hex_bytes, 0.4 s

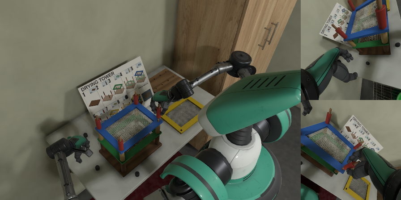R 54 864 773, 0 100 -1, -79 0 62, 15, tips 14 32 124, 24 61 125, 7 63 125, -11 43 56, -22 42 50. L -277 947 595, -1 100 0, -18 -1 -98, 46, tips 15 -16 124, 24 -77 125, 6 -77 125, -10 -40 65, -21 -39 59. Base. Camera 1139, 1 71 70, 100 -2 0

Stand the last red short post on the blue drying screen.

7FD80B904800800800FEF800800800800800800800800800800800800800800800800800800800800800845800800800800800800800800800800800800800800800800800800
